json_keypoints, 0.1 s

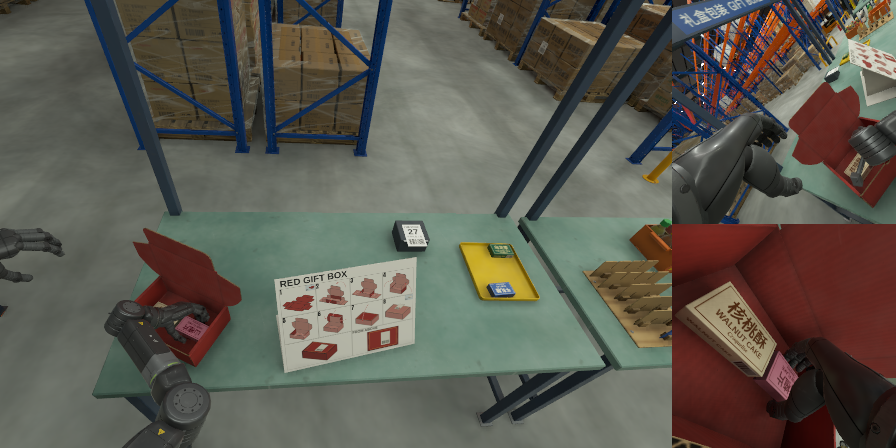R 549 -70 21, -5 -42 -91, 99 -12 0, 61, tips 15 9 124, 21 84 125, 4 85 125, -12 86 121, -27 87 109. L 449 149 372, 41 -14 -90, -78 45 -42, 65, tips 15 -7 125, 21 -87 126, 4 -87 125, -13 -87 122, -27 -89 109. Base. Camera 180 -547 1014, 69 13 -71, 27 -96 9
{"right": {"points": [554.7, -19.1, 129.4, 508.6, -64.7, 20.7, 588.9, -74.4, 20.8], "thumb": [14.6, 8.7, 124.3], "index": [20.9, 84.3, 125.4], "middle": [3.7, 84.9, 125.2], "ring": [-12.0, 85.5, 121.2], "little": [-27.2, 86.8, 109.1]}, "left": {"points": [400.4, 165.6, 480.2, 416.0, 168.7, 353.8, 482.7, 130.1, 389.8], "thumb": [14.8, -6.8, 124.8], "index": [21.3, -86.6, 125.5], "middle": [4.4, -87.3, 125.2], "ring": [-12.9, -87.4, 121.5], "little": [-27.1, -88.8, 109.3]}, "base": [0.0, 0.0, 0.000]}

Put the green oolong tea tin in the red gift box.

{"right": {"points": [547.5, -28.7, 161.6, 506.1, -72.0, 50.1, 586.6, -79.7, 52.5], "thumb": [14.2, 8.0, 124.3], "index": [20.9, 83.9, 125.4], "middle": [3.7, 84.3, 125.2], "ring": [-12.2, 86.0, 121.3]}, "left": {"points": [400.7, 166.1, 479.9, 416.1, 169.2, 353.5, 483.2, 130.4, 389.7], "thumb": [14.6, -6.6, 124.8], "middle": [4.4, -87.5, 125.2], "ring": [-12.9, -87.2, 121.5], "little": [-27.3, -89.8, 109.3]}, "base": [0.0, 0.1, 0.000]}
